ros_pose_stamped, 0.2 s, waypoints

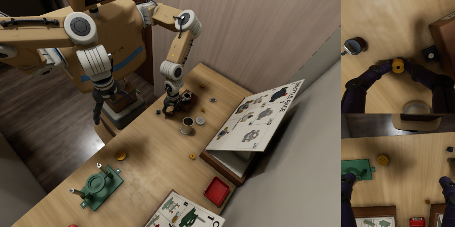R 368 -177 285, 0 0 -100, 0 100 0, 126, tips 0 -74 146, 0 74 147. L 407 102 23, 0 0 -100, 34 94 0, 15, tips 0 16 146, 0 -16 146. Base. Camera 745 -291 832, -35 40 -85, 69 72 6
right_pose: {position: {x: 0.3680, y: -0.1766, z: 0.2850}, orientation: {x: 0.000, y: -1.000, z: 0.000, w: 0.001}}
right_gripper: {position: 0.1261}
right_thumb: {thumb_x: 0.0000, thumb_y: -0.0744, thumb_z: 0.1461}
right_index: {index_x: 0.0000, index_y: 0.0736, index_z: 0.1467}
left_pose: {position: {x: 0.4065, y: 0.1015, z: 0.0227}, orientation: {x: 0.170, y: 0.985, z: -0.001, w: 0.000}}
left_gripper: {position: 0.0151}
left_thumb: {thumb_x: 0.0000, thumb_y: 0.0161, thumb_z: 0.1458}
left_index: {index_x: 0.0000, index_y: -0.0156, index_z: 0.1462}
base: {forward: 0.0000, left: 0.0000, turn_left: 0.000}

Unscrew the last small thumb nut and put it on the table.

right_pose: {position: {x: 0.3681, y: -0.1765, z: 0.2850}, orientation: {x: 0.000, y: -1.000, z: 0.000, w: 0.001}}
left_pose: {position: {x: 0.4065, y: 0.1014, z: 0.0224}, orientation: {x: 0.170, y: 0.985, z: -0.001, w: 0.000}}
left_gripper: {position: 0.0014}
left_thumb: {thumb_x: 0.0000, thumb_y: 0.0151, thumb_z: 0.1453}
left_index: {index_x: 0.0000, index_y: -0.0141, index_z: 0.1457}
base: {forward: -0.0001, left: -0.0001, turn_left: 0.000}
